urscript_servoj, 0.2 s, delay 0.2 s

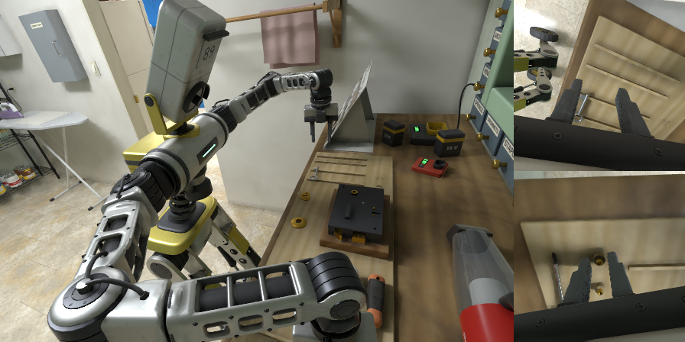R joints 101 61 -102 87 -84 88 -71, 479 -365 34, 0 0 -100, -99 -12 0, 23. L joints 110 70 -95 112 -78 100 -41, 384 314 111, 0 0 -100, 100 10 0, 45. Torso joints 378. Base. Camera 491 -573 539, -33 79 -52, 94 31 -14
servoj([1.7682, 1.0560, -1.7788, 1.5147, -1.4706, 1.5436, -1.2446]) # right
rq_move(203) # right
servoj([1.9255, 1.2146, -1.6528, 1.9575, -1.3601, 1.7534, -0.7174]) # left
rq_move(151) # left
set_torso([0.378])
set_base([0.000, 0.000, 0.0000])

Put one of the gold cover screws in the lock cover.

rq_move(255) # right
set_base([0.000, 0.000, 0.0001])
